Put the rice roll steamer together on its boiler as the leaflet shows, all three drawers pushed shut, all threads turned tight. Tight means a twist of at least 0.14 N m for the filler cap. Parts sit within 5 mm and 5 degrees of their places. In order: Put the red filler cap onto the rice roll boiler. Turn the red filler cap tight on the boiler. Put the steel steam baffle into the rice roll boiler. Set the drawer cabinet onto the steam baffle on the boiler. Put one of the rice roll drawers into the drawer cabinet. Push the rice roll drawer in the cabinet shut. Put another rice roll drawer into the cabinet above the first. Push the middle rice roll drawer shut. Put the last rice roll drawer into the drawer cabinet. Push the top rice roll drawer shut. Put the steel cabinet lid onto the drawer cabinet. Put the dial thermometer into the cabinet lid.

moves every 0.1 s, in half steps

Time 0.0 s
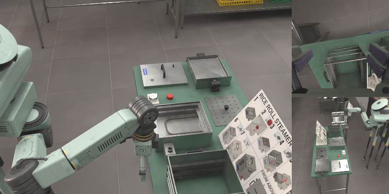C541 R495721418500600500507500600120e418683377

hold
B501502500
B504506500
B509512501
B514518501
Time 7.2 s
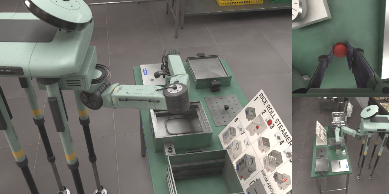C541 R528776572500600500513500599030e526704483

hold
hold
R500484500
R500468496
R500450482
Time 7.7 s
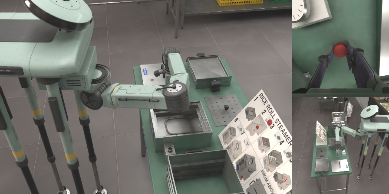C541 R528773572500600500513500599030e526702482

R496438463
R495432441500498500500
R493432421
R492436409500496502500
R493444405498496502500
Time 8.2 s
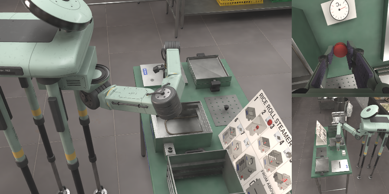C541 R527755555501600501512499599030e514696465

R494450399498496502500
R494458395498494502500
R494472393
R495482389498496502500
R495492387498494502500e411526431
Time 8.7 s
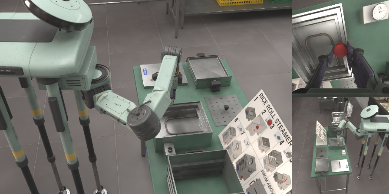C541 R525745526500600501508499600030e493699443

R495496385498494500500e392504437
R495500387498494500500e389498447
R494500391498494502500e394490462
R497502389498494502500e399496470
R497506389500494500500e400492480
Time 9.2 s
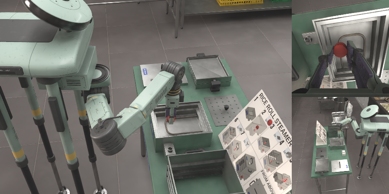C541 R523744495500600500502500600030e463700429

R495514389500494500500e405504483
R494522395498494500500e423524485
R495538421498496500500
R498546449498498500500
R499540474498498500500
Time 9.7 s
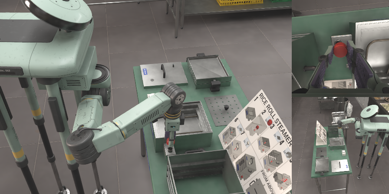C541 R522752471500600501497499600030e445706426

R499526492
R500512502
hold
hold
hold
R500502500
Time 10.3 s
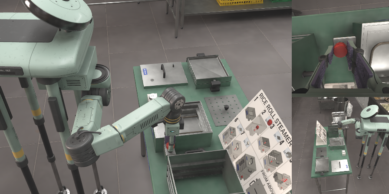C541 R521756470500600500497500600030e444708425

R500506500
R500506500
R500506500
R500508502
R502508500
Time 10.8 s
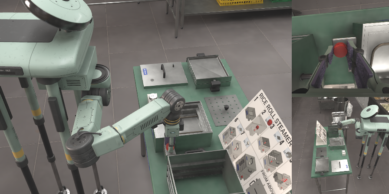C541 R521758470500600500497500600030e444709425

R502508500
R500510500
R500510500
R500510500
R500506500
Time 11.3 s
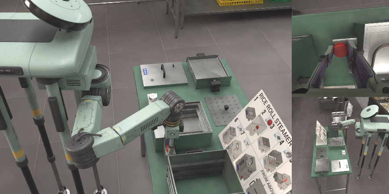C541 R521760470500600500497500600030e444710425

R500500500
hold
hold
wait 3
R500500500500508500500
R500502500500530500500
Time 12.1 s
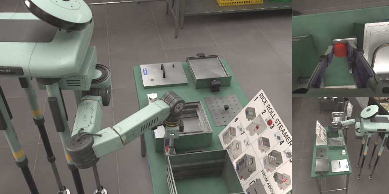C541 R521760470500600500499500600030e444710425

R500502500500554500500
R500504500500576500500
R500504500500588500500
R500502500500592500500
R500502500500594500500
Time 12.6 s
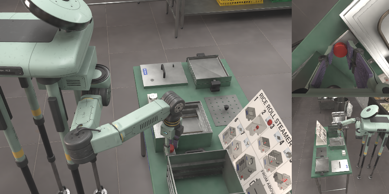C541 R521760470500600500564500577030e443704426

R500502500500594500500
R500502500500594500500
R500504500500592500500
R500502500500594500500
R500502500500594500500
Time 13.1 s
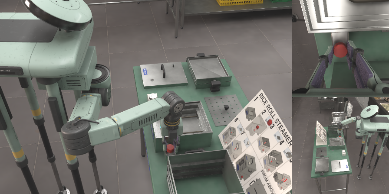C541 R521760470500600500600500499030e441696428

R500502500500594500500
R500504500500594500500
R500502498500590500500
R500502498500592500500e499476510
R500502500500594500500e502492504
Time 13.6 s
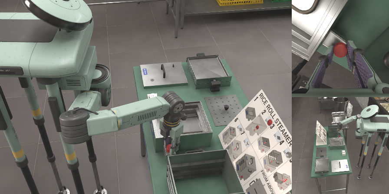C541 R521760470500600500562500422030e441687431

R500502500500594500500e502496502
R500502500500594500500e502496502
R500502498500594500500e502502500
R500502498500594500500e502504500
R500502498500594500500e504504500
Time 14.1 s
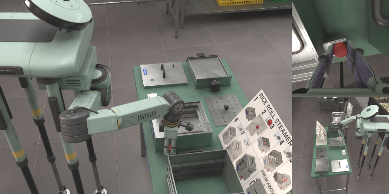C541 R521760470500600500479500402030e441687432

R500502500500592500500e502504498
R500502500500592500500e500504498
R500502498500592500500e500500500
R500502498500594500500e498500500
R500502498500594500500e500500500
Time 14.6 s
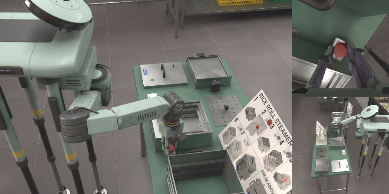C541 R521760470500600500415500447030e441687432

R500502500500592500500e500500500
R500502500500590500500e500500500
R500502500500576500500e500500500
R500502500500560500500
R500502500500536500500e500496502
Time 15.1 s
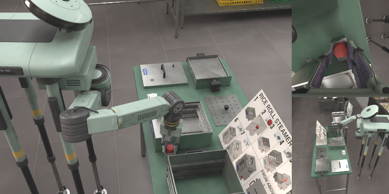C541 R521760470500600500403500525030e441686432

hold
hold
hold
R500502500500498500510
hold
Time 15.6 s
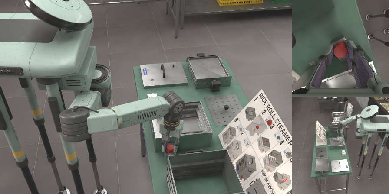C541 R521761470500600500406500535033e441686432

hold
R500500500500500500500
R500500500500490500500e501518492
R500500500500468500500e504548480
R500500500500440500500
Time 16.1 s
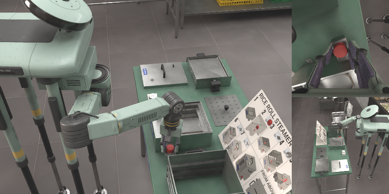C541 R521761470500600500402500518040e441691430

R500500500500412500500
R500500500500396500500e508544487
R500500500500392500500
R500500500500390500500e505522494
R500500500500392500500
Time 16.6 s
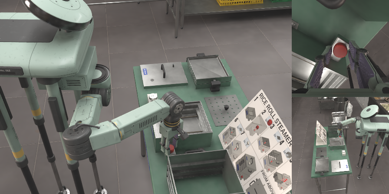C541 R521760470500600500431500427040e442701427

R500500500500390500500
R502502500500392500500
R500500500498392500500
R500500500498392500500
R500500500500392500500
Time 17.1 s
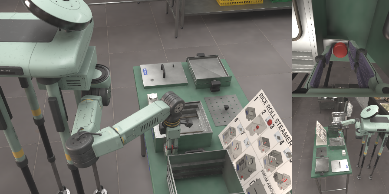C541 R521761470500600500529500404040e444709425

R500500500500390500500
R500500500500392500500e504516498
R500502500500392502500
R500500500500392500500e496486502
R500500500500390500500
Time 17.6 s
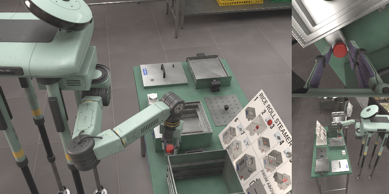C541 R522761470500600500597500476040e444713425

R498500500500400500500
R500502500500424500500e504508500
R502500500500450500500e500486502
R500498500500476500500
hold
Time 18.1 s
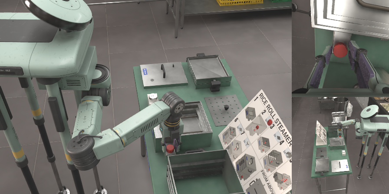C541 R521760470500600500596500527040e444712425

hold
R500500500500502500460
hold
hold
hold
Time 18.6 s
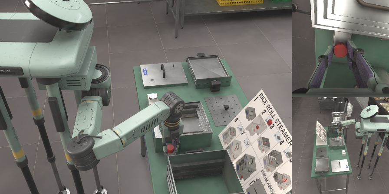C541 R521760470500600500596500526031e444712425

hold
hold
hold
hold
R500500500500510500500
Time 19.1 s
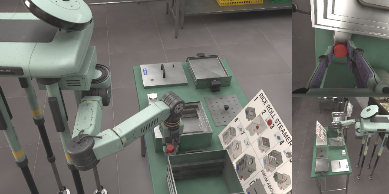C541 R521760470500600500597500525030e444712425

R500500500500532500500
R500500500500558500500
R500500500500586500500
R502500500500604500500
R502500500500610500500
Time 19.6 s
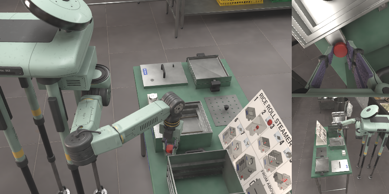C541 R521761470500600500589500454030e443707426

R502500500500608500500
R502500500500608500500
R502500500500610500500
R502500500500608500500
R502500498500610500500
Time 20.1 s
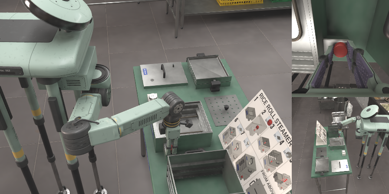C541 R521761470500600500506500400030e441697428

R502500498500612500500e497470510
R502500498500612500500e500494502
R502498498500610500500e500494502
R500498498500608500500e500506498
R500498498500610500500e500500500
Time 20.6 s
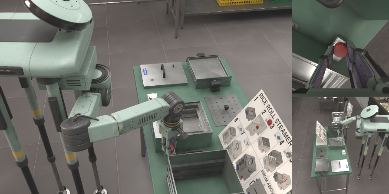C541 R521761471500600500416500445030e441694429

R500498498500610500500e504508498
R500498498500610500500e500500500
R500498498500598500500
R500498498500578500500e500496502
R500498498500550500500e505520494
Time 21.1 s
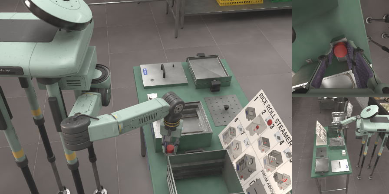C541 R522761471500600500404500529030e441693429

R500498498500522500500
hold
hold
R500498498500500500510
hold
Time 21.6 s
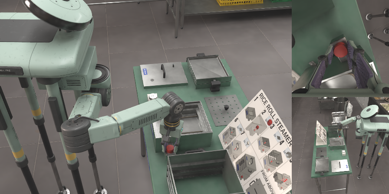C541 R522761470500600500406500535032e441695429

hold
hold
R500500500500496500500
R500500500500478500500
R500500500500456500500
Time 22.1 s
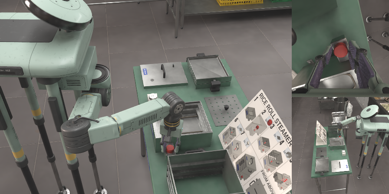C541 R522761470500600500403500523040e441695429

R500500502500428500500e505530491
R498500502500402500500
R500500500500392500500
R500500500500392500500
R500500500500392500500
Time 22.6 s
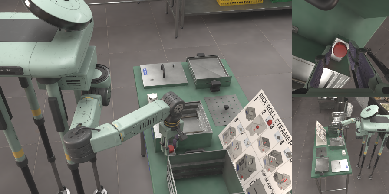C541 R521761470500600500424500435040e443704426

R500500500498392500500e509538493
R500500500498392500500
R500502500500390500500
R500500500500390500500
R500500500500390500500e502494502
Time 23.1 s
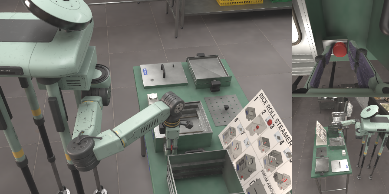C541 R521761470500600500519500402040e444713425

R500500502500392502500
R500500500500392500500
R500500500500392500500e498498500
R500500500500392500500e496484502
R500500500500390500500
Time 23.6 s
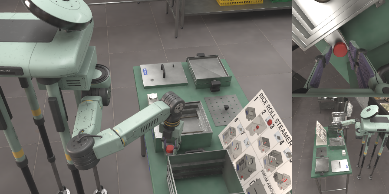C541 R521760470500600500594500465040e444712425

R500502500500392500500e500510498
R500500500500410500500e498488502
R500500500500438500500
R500500500500464500500
hold
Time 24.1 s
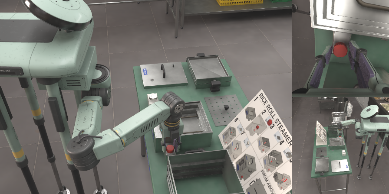C541 R522761470500600500596500527040e444712425

hold
R500500500500502500460
hold
R500500500500500500500
hold
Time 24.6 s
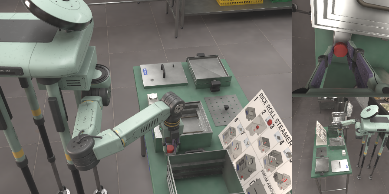C541 R521761470500600500596500527032e444712425

hold
hold
R500500500500502500500
R500500500500520500500
R500500500500546500500
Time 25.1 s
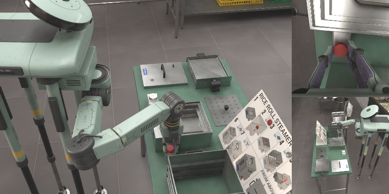C541 R521761470500600500599500516031e444712425

R500500500500572500500
R500500500500594500500
R502500500500602500500
R502500500500604500500
R502500500500604500500
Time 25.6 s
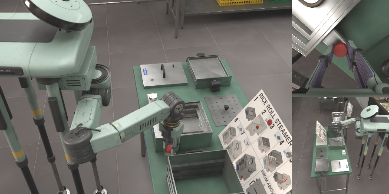C541 R521761470500600500574500433031e443705426

R502498500498606500500
R502498500498606500500
R502498498500602500500
R502498498500604500500
R500498498498606500500e497482506
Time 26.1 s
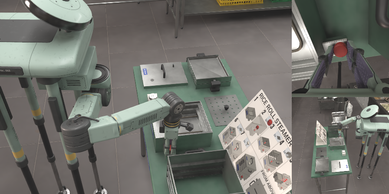C541 R521761471500600500482500402031e441695429

R500498498498604500500e500492502
R500498498500602500500e502496502
R500498498498604500500e502500500
R500498498498604500500e502494502
R500498498500606500500e504504500
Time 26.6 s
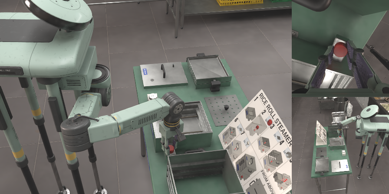C541 R521761471500600500408500461031e441694429

R500498498500604500500e502496502
R500496498500588500500e499484506
R500496498500570502500e502506498
R500496498500554500500e504516496
R500496498500540500500
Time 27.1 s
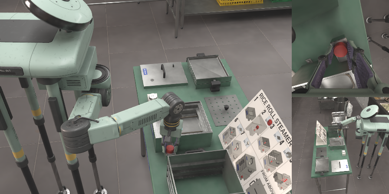C541 R522761470501600500404500528031e441695429

R500496498500524502500
hold
R500496500
hold
R500496500500502502510
R500496500500502502509
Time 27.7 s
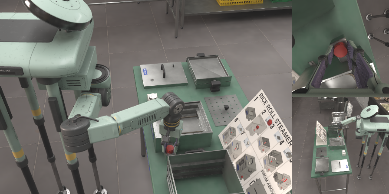C541 R522761470501600500406500534033e441694429

hold
hold
hold
hold
R500486500
R500468500
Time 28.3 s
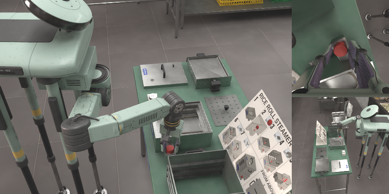C541 R522759470500600500406500534040e441693429

R502456502500498500500
R509454509500492500500
R529462527500476500500
R553472548500460500504
R569484564500448500500e604506508
